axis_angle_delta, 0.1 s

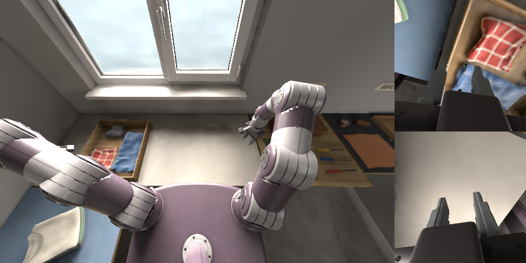R 426 -304 975, 0 0 -100, -87 -50 0, 40. L 246 623 1015, 0 0 -100, 99 17 0, 40. Base. Head 0 55. Camera 14 2 1648, 57 0 -82, 0 -100 0

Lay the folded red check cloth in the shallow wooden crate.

done
